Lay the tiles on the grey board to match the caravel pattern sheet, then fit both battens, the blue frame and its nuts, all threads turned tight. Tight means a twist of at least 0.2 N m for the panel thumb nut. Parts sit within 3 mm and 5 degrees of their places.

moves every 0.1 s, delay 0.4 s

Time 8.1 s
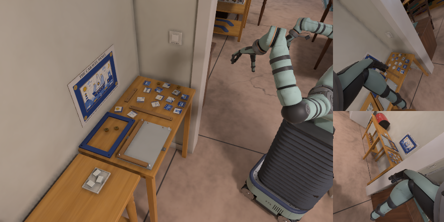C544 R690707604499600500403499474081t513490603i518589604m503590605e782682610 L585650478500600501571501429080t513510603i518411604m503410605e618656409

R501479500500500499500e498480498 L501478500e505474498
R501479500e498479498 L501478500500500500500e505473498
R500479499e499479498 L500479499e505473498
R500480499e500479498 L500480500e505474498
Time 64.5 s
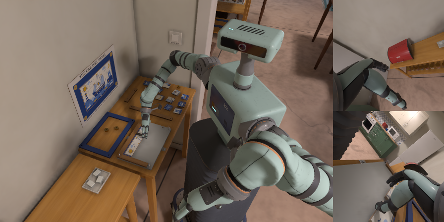C544 R469762474497598478488478403055t512506604i518573605m503573605e514686549 L514629303500600500595500531080t513510603i518411604m503410605e598626306

R500509504
R500508501
R500505499
R499502496
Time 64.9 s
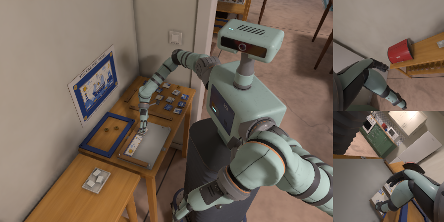C544 R466761483497597477488477403055t512506604i518573605m503573605e517685551 L514629304500600500595500531080t513510603i518411604m503410605e598626306

R498499494
R498499492e493499497
R497499491
R497499492t501501500
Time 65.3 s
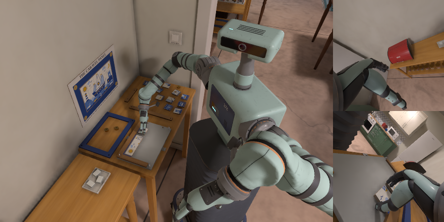C544 R466765483497597477488477403055t512505604i518573605m503573605e517688550 L514629303500600500595500531080t513510603i518411604m503410605e598626306

R497499492t501501501
R499499495
hold
hold
